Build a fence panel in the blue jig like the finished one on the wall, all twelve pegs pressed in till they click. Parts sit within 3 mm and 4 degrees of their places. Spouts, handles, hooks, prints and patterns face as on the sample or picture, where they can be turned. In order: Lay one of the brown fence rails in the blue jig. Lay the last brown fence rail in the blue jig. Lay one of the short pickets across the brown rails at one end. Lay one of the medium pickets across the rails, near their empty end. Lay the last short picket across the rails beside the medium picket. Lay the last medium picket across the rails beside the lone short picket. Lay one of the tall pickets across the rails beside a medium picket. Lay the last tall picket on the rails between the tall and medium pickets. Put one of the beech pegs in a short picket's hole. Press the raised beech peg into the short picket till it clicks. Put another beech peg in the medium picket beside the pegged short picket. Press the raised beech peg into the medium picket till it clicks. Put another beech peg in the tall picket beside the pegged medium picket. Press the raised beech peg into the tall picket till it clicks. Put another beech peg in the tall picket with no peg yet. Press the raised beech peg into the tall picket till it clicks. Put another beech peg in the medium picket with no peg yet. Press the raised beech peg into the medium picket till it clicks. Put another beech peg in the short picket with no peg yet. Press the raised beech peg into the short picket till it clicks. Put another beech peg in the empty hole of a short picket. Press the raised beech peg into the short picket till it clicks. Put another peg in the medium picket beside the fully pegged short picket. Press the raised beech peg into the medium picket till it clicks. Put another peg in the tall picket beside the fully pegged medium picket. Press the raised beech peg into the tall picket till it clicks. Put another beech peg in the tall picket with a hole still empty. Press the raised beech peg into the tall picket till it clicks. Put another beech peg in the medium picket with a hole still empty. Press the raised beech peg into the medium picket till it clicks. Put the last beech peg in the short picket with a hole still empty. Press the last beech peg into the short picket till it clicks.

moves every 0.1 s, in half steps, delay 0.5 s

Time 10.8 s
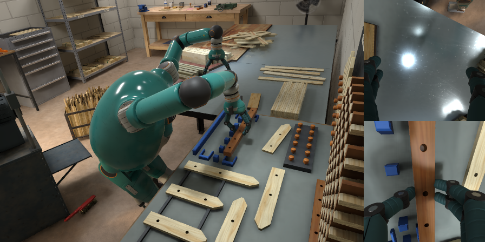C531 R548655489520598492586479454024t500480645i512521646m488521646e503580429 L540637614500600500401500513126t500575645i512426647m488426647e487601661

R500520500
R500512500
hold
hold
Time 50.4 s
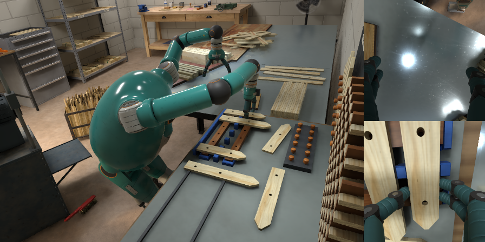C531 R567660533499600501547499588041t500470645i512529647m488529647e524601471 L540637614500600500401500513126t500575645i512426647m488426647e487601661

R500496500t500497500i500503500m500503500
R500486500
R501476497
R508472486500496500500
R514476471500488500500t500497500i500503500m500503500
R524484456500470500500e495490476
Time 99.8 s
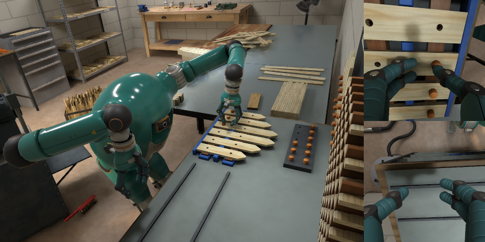C531 R453637398500600500546500589048t500467645i512532647m488532646e381600400 L541655510491599505412490546024t500522647i512481646m488481646e558595581

L582500440495500493500
L582502440497500493500e498504434
L583502438496500491500
L583500438495500491500
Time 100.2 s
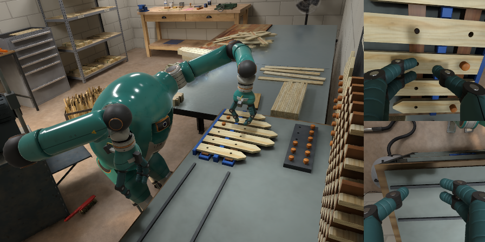C531 R453637398500600500546500589048t500467645i512532647m488532646e381600400 L556650500495600503412494547023t500521646i512481646m488481646e559594572

L582502440495500493500
L578504442497500493500
L570508447497502493500
L550520463
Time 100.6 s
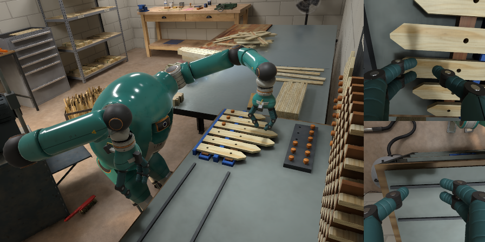C531 R453637398500600500546500589048t500467645i512532647m488532646e381600400 L574650487499600500411499547023t500521645i512481646m488480646e559596559

L527532481t500498500i500502500m500502500
L512536491t500496500i500504500m500504500
L503530497t500496500i500504500m500504500
L500518500t500496500i500504500m500504500
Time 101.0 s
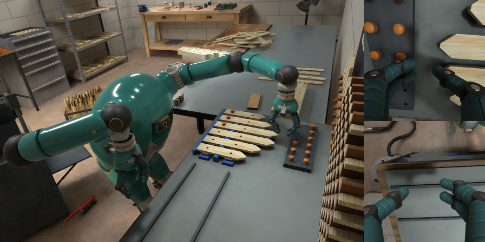C531 R453637398500600500546500589048t500467645i512532647m488532646e381600400 L591651473503600498411504546023t500521645i512481646m488480646e556600541

L500508500t500496500i500504500m500504500
Lt500496500i500504500m500504500
Lt500496500i500504500m500504500
Lt500499500i500501500m500501500
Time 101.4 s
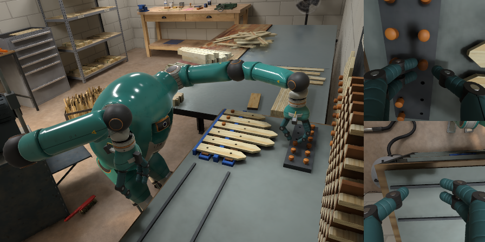C531 R453637398500600500546500589048t500467645i512532647m488532646e381600400 L599657468505600497412505547020t500519645i512482646m488482646e554605531

Lt500494497i500504498m500504498
Lt500490495i500507497m500508497
L500490500t500488494i500509496m500509496
L498474501m500510496
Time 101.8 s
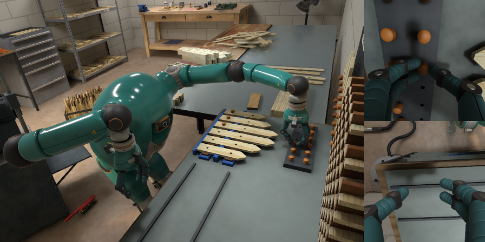C531 R453637398500600500546500589048t500467645i512532647m488532646e381600400 L599660468505600497412506547011t500515645i512486647m488486646e554606532

L485460506t500489496i500509497
L467452515
L444460526
L423476534
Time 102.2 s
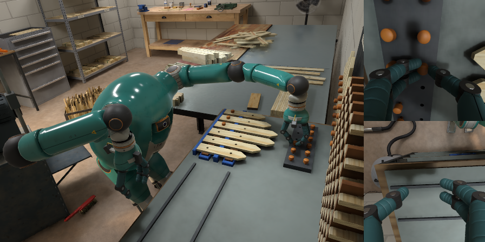C531 R453637398500600500546500589048t500467645i512532647m488532646e381600400 L599660468505600497412506547008t500513645i512488646m488487646e554606532

L410488539501498502500e514474576
L403496542e508474572
L400498545
L401500544
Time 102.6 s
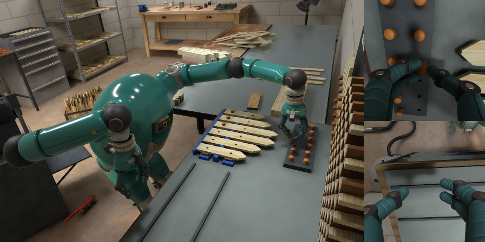C531 R453637397500600500546500589048t500467645i512532647m488532646e381600400 L595652469505600497412506547007t500512645i512488646m488488646e555601536

L403502544
L403500544
L401498543e494480534
L401500543e492480524
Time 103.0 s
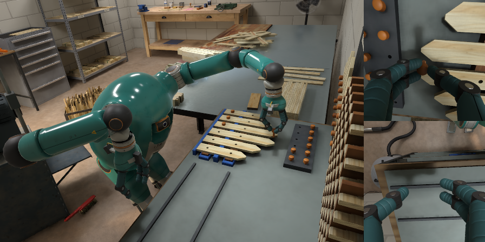C531 R453637398500600500546500589048t500467645i512532647m488532646e381600400 L577648478506600497412507546007t500512645i512488646m488488646e558595552

L403502542e495486519
L408504540e494484511
L423506534
L448508522
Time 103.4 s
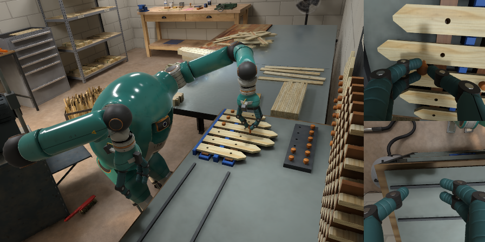C531 R453637398500600500546500589048t500467645i512532647m488532646e381600400 L555647487506600497412507546007t500512645i512488646m488488646e558592563

L473506513
hold
L500500500501500502500
hold
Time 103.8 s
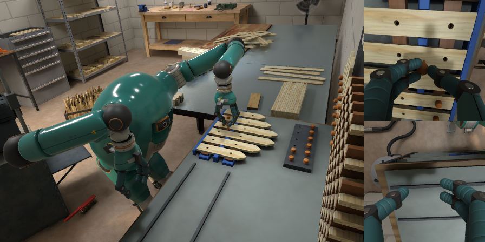C531 R453637398500600500546500589048t500467645i512532647m488532646e381600400 L534648496506600497412507546007t500512645i512488646m488488646e557588568

hold
L500506500498500501500
L500516504496500500500
L500524504496500500500
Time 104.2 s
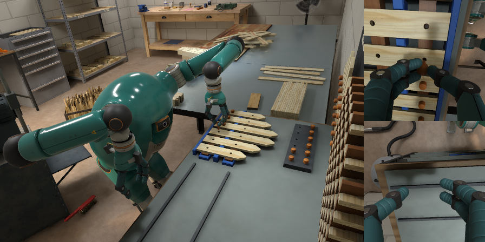C531 R453637398500600500546500589048t500467645i512532647m488532646e381600400 L527649500506600497412507546007t500512645i512488646m488488646e557587568

L501528502
L500528500
L500526500t500490496m500509497
L498520501t500495498i500504498m500504498
